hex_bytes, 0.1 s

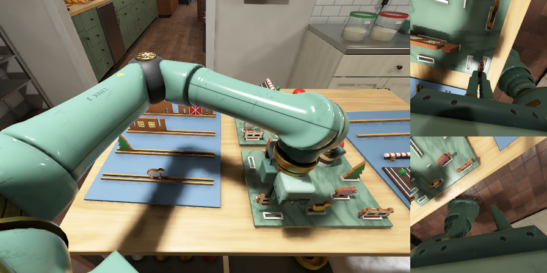R 374 285 85, 0 100 1, 95 0 -32, 55. L 149 378 210, -1 100 0, -1 0 -100, 6. Base. Head 34 43. Camera 464, 0 68 73, 100 0 0

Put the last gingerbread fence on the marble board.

80080080080080080080981C82384C800800800F28800800800800800
